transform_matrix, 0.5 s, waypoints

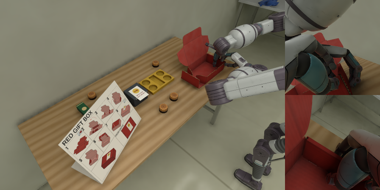R 657 -112 802, 7 5 -100, 4 -100 -5, 16, tips 20 39 152, 29 76 153, 6 75 152. L 584 -94 865, 71 -15 -69, -69 4 -72, 20, tips 22 -40 152, 29 -81 154, 6 -79 154. Base. Camera 188 1099 1697, 52 -46 -72, -69 -72 -4
right matrix: 0.997 0.037 0.072 0.657 0.033 -0.998 0.053 -0.112 0.074 -0.051 -0.996 0.802; gripper: 0.016; thumb: 0.020 0.039 0.152; index: 0.029 0.076 0.153; middle: 0.006 0.075 0.152
left matrix: -0.135 -0.689 0.712 0.584 -0.988 0.042 -0.147 -0.094 0.071 -0.724 -0.686 0.865; gripper: 0.020; thumb: 0.022 -0.040 0.152; index: 0.029 -0.081 0.154; middle: 0.006 -0.079 0.154
base: 0.000 0.000 0.000

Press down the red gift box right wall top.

right matrix: 0.997 0.037 0.071 0.656 0.034 -0.998 0.053 -0.111 0.073 -0.050 -0.996 0.800; gripper: 0.026; thumb: 0.021 0.034 0.153; index: 0.029 0.081 0.154; middle: 0.006 0.081 0.154
left matrix: -0.135 -0.691 0.710 0.582 -0.988 0.042 -0.147 -0.094 0.071 -0.721 -0.689 0.869; gripper: 0.027; thumb: 0.021 -0.035 0.153; index: 0.030 -0.081 0.154; middle: 0.005 -0.084 0.154
